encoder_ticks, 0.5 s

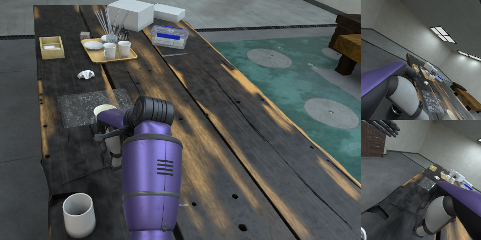R joints 82 31 -40 75 83 -84 -17, 932 -249 90, -6 16 -99, 61 79 9, 12, tips 29 55 196, 30 109 198, 11 76 130, -17 70 116, -37 69 104. L joints 71 43 -38 146 20 -100 133, 743 222 304, 72 -62 -31, -66 -75 -5, 168, tips 26 18 216, 37 -182 218, 7 -183 219, -22 -184 213, -49 -181 180. Torso joints 236. Camera 323 -693 803, 77 26 -59, 39 -91 11
2984,2405,1589,2906,2988,1095,1856,12,29,55,196,30,109,198,11,76,130,-17,70,116,-37,69,104,2856,2532,1611,3704,2272,908,3561,168,26,18,216,37,-182,218,7,-183,219,-22,-184,213,-49,-181,180,236

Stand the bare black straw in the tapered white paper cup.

3004,2366,1542,2849,2979,1087,1758,11,29,55,196,30,109,198,11,76,130,-17,70,116,-37,69,104,2857,2532,1612,3705,2273,909,3561,168,26,18,216,37,-182,218,7,-183,219,-22,-184,213,-49,-181,180,236
